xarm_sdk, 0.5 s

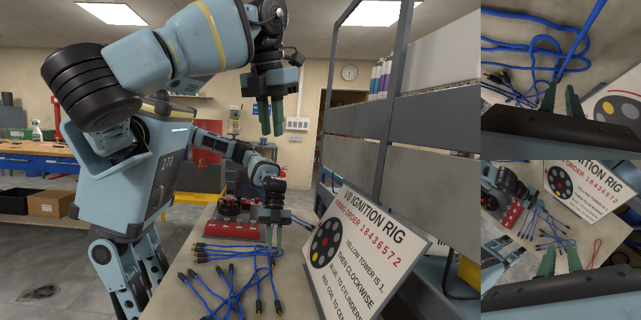R 445 -348 442, 17 21 -96, 77 -64 0, 21. L 494 -128 52, 4 -51 -86, 100 7 1, 19. Base. Camera 417 -860 455, -7 98 -16, 100 8 5
right.set_servo_cartesian([444.9, -348.0, 441.6, -179.9, -15.5, 49.9])
right.set_gripper_position(164)
left.set_servo_cartesian([494.0, -127.6, 51.6, 179.4, 30.8, 93.6])
left.set_gripper_position(147)
base.move(0.0, 0.0, 0.0)

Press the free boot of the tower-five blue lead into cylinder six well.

right.set_servo_cartesian([445.1, -347.5, 441.1, -180.0, -15.3, 49.8])
left.set_servo_cartesian([490.1, -137.6, 34.8, 179.5, 31.3, 93.1])
left.set_gripper_position(170)
